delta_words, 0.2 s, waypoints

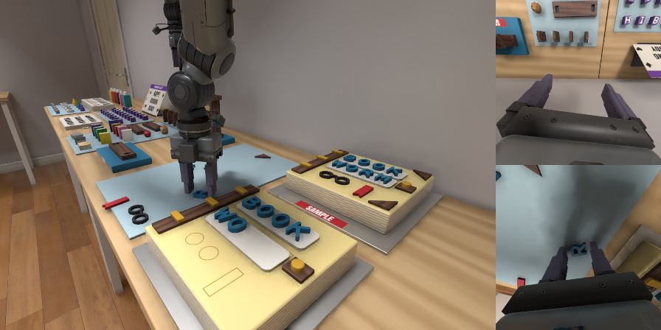R -107 261 494, 0 100 0, 97 0 -25, 44. L -307 19 1225, 0 100 0, -50 0 87, 94. Base. Camera 287, 0 39 92, 100 1 0

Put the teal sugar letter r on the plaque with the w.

R down 6 near 1 close 17 L right 0 B500500500
